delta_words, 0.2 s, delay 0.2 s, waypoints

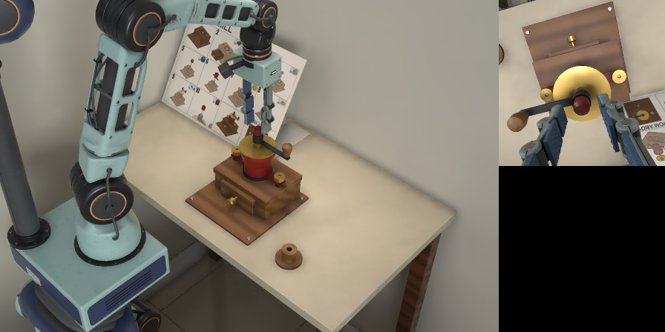R 23 1004 1316, 2 100 -1, -73 2 69, 42. Base. Camera 1240, 0 66 75, 100 0 0

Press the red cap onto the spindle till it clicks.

R left 22 up 60 near 23 tipleft 1 B500500500
